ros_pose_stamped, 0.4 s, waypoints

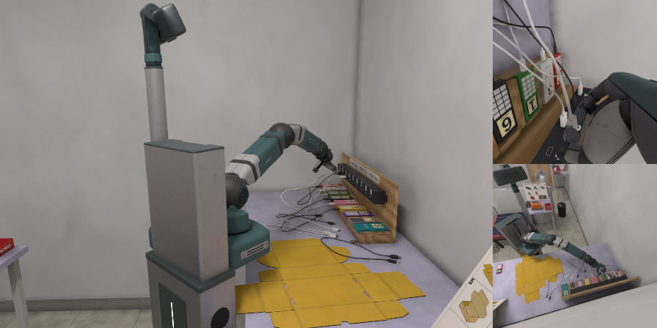R 889 132 186, 61 -42 -68, 59 81 3, 5, tips 18 33 106, 18 60 109, 6 45 62. Base. Camera -574 -739 580, 68 71 -20, 72 -70 -3
pose: {position: {x: 0.8891, y: 0.1321, z: 0.1861}, orientation: {x: 0.287, y: 0.870, z: -0.112, w: 0.386}}
gripper: {position: 0.0051}
thumb: {thumb_x: 0.0181, thumb_y: 0.0327, thumb_z: 0.1061}
index: {index_x: 0.0179, index_y: 0.0602, index_z: 0.1086}
middle: {middle_x: 0.0064, middle_y: 0.0454, middle_z: 0.0619}
base: {forward: 0.0000, left: 0.0000, turn_left: 0.000}

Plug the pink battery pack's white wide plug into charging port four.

pose: {position: {x: 0.9001, y: 0.1235, z: 0.1614}, orientation: {x: 0.300, y: 0.868, z: -0.107, w: 0.380}}
gripper: {position: 0.0000}
thumb: {thumb_x: 0.0181, thumb_y: 0.0397, thumb_z: 0.1031}
index: {index_x: 0.0199, index_y: 0.0502, index_z: 0.1026}
middle: {middle_x: 0.0064, middle_y: 0.0456, middle_z: 0.0617}
